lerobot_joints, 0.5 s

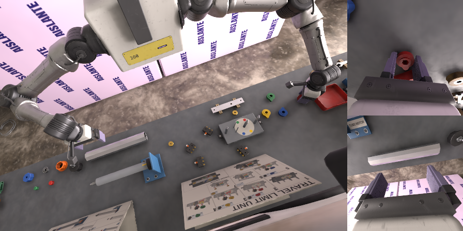R joints 5 76 -12 137 -105 96 -131, 316 -371 223, 0 0 -100, 0 -100 0, 94. L joints 48 78 -87 71 94 -52 -138, 374 660 20, 0 0 -100, -77 64 0, 39. Torso joints 447. Base. Camera 659 24 851, -46 -3 -89, 28 94 -18
{"right_j1.pos": 5.1, "right_j2.pos": 75.7, "right_j3.pos": -12.0, "right_j4.pos": 137.5, "right_j5.pos": -104.6, "right_j6.pos": 96.0, "right_j7.pos": -131.1, "right_grip.pos": 100, "left_j1.pos": 48.5, "left_j2.pos": 77.7, "left_j3.pos": -86.9, "left_j4.pos": 71.5, "left_j5.pos": 94.4, "left_j6.pos": -51.7, "left_j7.pos": -138.0, "left_grip.pos": 41, "t1.pos": 447.4, "forward.pos": 0.0, "left.pos": 0.0, "turn_left.pos": 0.0}

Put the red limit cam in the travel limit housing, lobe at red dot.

{"right_j1.pos": 5.2, "right_j2.pos": 75.7, "right_j3.pos": -12.1, "right_j4.pos": 137.5, "right_j5.pos": -104.6, "right_j6.pos": 96.0, "right_j7.pos": -131.1, "right_grip.pos": 100, "left_j1.pos": 49.5, "left_j2.pos": 79.3, "left_j3.pos": -86.4, "left_j4.pos": 74.7, "left_j5.pos": 92.8, "left_j6.pos": -52.9, "left_j7.pos": -134.5, "left_grip.pos": 0, "t1.pos": 447.5, "forward.pos": -0.1, "left.pos": -0.2, "turn_left.pos": 0.0}
